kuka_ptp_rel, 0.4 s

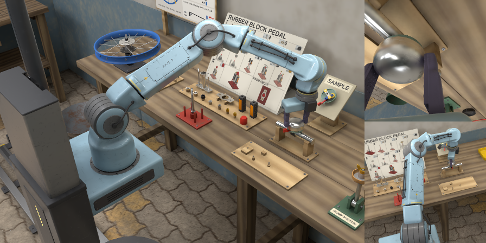R joints 9 62 -53 69 24 85 30, 597 -351 913, 0 1 -100, 90 -43 0, 57. Torso joints 505. Camera -431 -1065 1768, 49 66 -57, 77 -63 -7

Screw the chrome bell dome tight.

PTP_REL {A1 -2.64, A2 4.83, A3 -12.46, A4 2.71, A5 8.09, A6 6.94, A7 39.70}
GRIP(48.5)
